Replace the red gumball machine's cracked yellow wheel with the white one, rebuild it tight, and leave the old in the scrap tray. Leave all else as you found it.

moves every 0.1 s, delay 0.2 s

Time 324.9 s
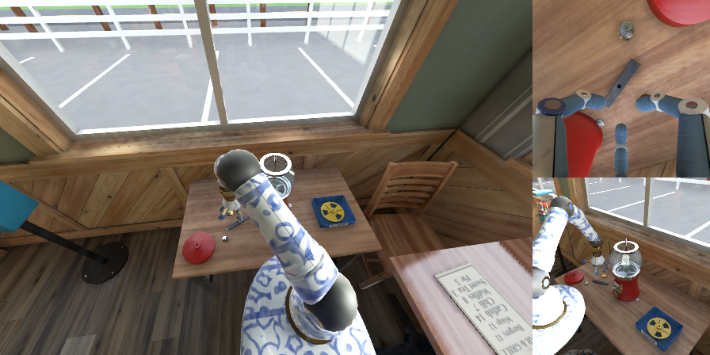C549 R458701365501600500439501579043t500469635i525514632m475514632e480575320 E493549

R501510500t500500499
hold
hold
hold
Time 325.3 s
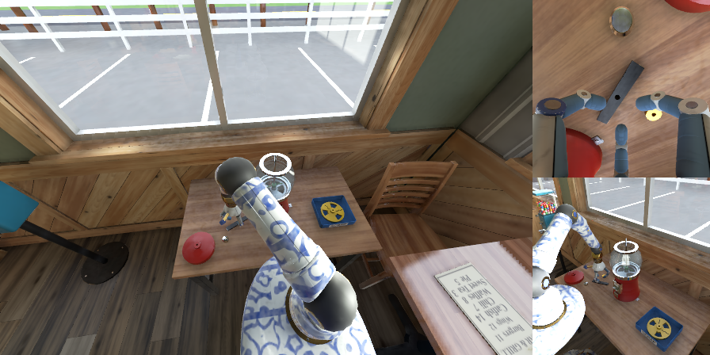C549 R457712365500600500442500581045t500469633i526515633m474515633e479583323 E493549

R500505500
R500511500
R500516500
R500517500
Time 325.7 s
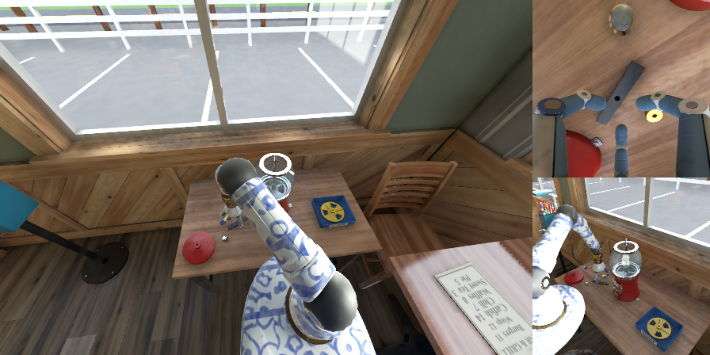C549 R458713365500600500442500581045t500469633i526515633m473516633e478583323 E493549

R500515500
R500511500
R500505500
hold
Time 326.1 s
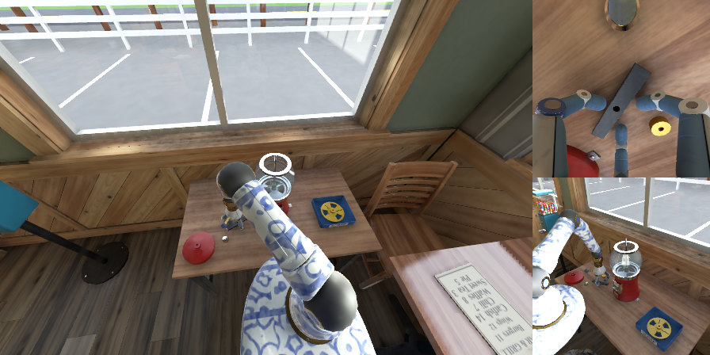C549 R457720365500600500442500581045t500469633i526515633m473516633e478589325 E493549

R501500500
hold
Rt500501500i497498500m502498500
Rt500507500i493496500m507496500
Rt500510500i489494500m510494500
Rt500512500i489494500m511494500
